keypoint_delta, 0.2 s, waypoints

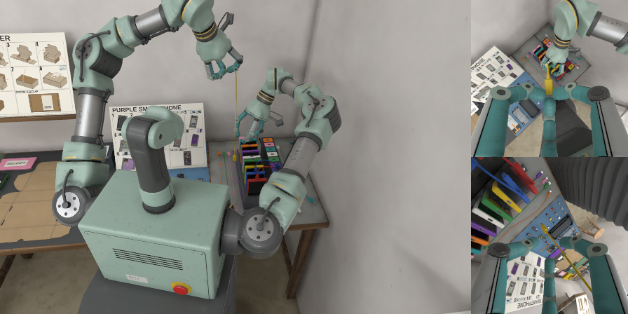R 44 686 901, -43 87 -26, -77 -50 -40, 37, tips 0 -27 146, 23 13 146, -22 13 146. L -22 398 835, 30 87 40, 95 -25 -17, 7, tips 0 14 133, 12 -8 133, -5 -3 128. Base. Camera 1002, 1 66 75, 100 -2 0

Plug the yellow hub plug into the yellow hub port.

R473515519520503485535498453t500500501i501500501m499500501 L500500501492502500506498498t500494496i494508494m500500500 B500500500
